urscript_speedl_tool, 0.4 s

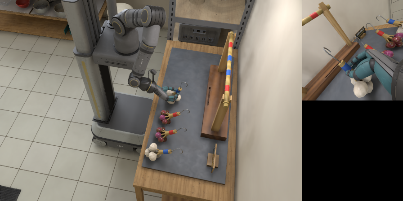R 121 1101 817, 86 31 40, 32 28 -90, 11, tips 12 27 104, 18 50 105, 3 52 105. Base. Camera 1219, 0 82 57, 100 0 0

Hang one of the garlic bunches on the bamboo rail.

speedl(in_tool([0.171, -0.065, 0.079, 0.26, 0.30, -0.28]), a=5)
rq_move(255)
set_thumb([0.000, 0.000, 0.000])
set_index([0.000, 0.000, 0.000])
set_middle([0.000, 0.000, 0.000])
set_base([0.000, 0.000, 0.000])
